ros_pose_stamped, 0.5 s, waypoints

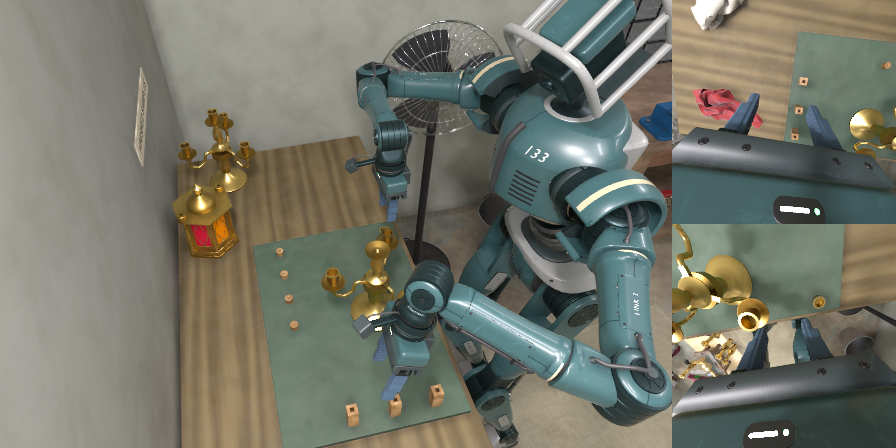R 356 -101 217, 0 2 -100, 1 -100 -2, 47. L 498 335 273, 31 7 -95, -11 -99 -11, 66. Base. Camera 652 745 1081, -14 -69 -72, -97 23 -3
right_pose: {position: {x: 0.3564, y: -0.1005, z: 0.2170}, orientation: {x: -1.000, y: -0.007, z: -0.001, w: 0.008}}
right_gripper: {position: 0.0474}
left_pose: {position: {x: 0.4984, y: 0.3349, z: 0.2732}, orientation: {x: -0.985, y: 0.062, z: -0.156, w: 0.048}}
left_gripper: {position: 0.0662}
base: {forward: 0.0000, left: 0.0000, turn_left: 0.000}

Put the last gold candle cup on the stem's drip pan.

right_pose: {position: {x: 0.3445, y: -0.1420, z: 0.1926}, orientation: {x: -0.944, y: -0.329, z: -0.001, w: 0.003}}
left_pose: {position: {x: 0.4984, y: 0.3347, z: 0.2733}, orientation: {x: -0.984, y: 0.063, z: -0.158, w: 0.047}}
base: {forward: -0.0006, left: 0.0000, turn_left: 0.000}
